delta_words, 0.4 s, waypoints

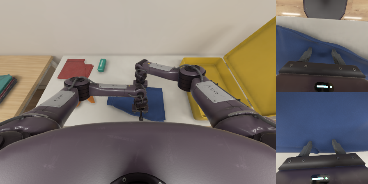R 19 714 398, 0 100 0, -100 0 3, 70. L 15 715 199, 0 100 0, -100 0 3, 68. Base. Head 0 62. Camera 733, 0 88 47, 100 0 0

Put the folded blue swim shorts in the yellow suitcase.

R right 1 down 1 away 1 L right 0 tipaway 0 open 1
